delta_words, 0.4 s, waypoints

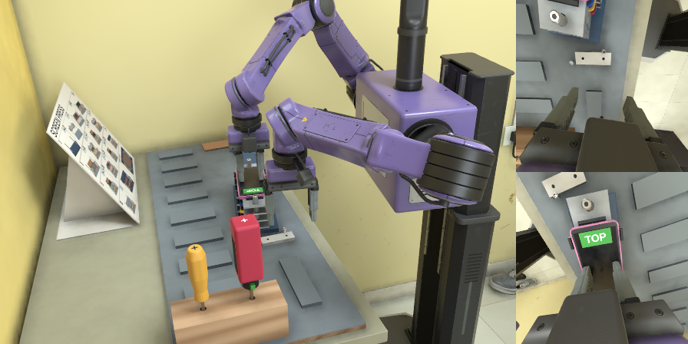R -51 552 1097, 0 100 0, -100 0 -9, 36. L 36 557 906, 0 100 0, 100 0 9, 77. Base. Camera 662, -3 45 89, 100 6 0

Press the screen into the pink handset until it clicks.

R down 17 L right 0 B500500500
